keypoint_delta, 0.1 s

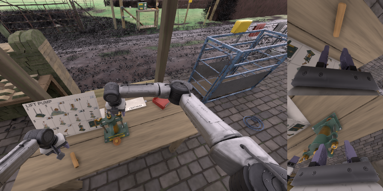R -148 510 327, 0 100 0, 100 0 0, 50. L -470 636 167, 0 100 0, -74 0 -68, 34. Base. Camera 1519, 0 74 67, 100 0 0

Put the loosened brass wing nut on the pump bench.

R498499501500500500500500500 L500500501 B500500500
